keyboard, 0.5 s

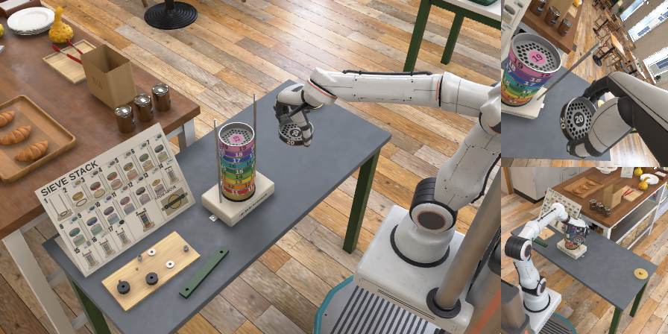R 132 1015 1147, 14 99 10, -49 -2 87, 99, tips 21 6 177, 34 126 178, 9 126 178, -14 61 79, -31 59 72. Base. Camera 1303, 0 72 70, 100 0 0

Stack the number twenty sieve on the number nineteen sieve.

> a63 r48 s64 q8 x15
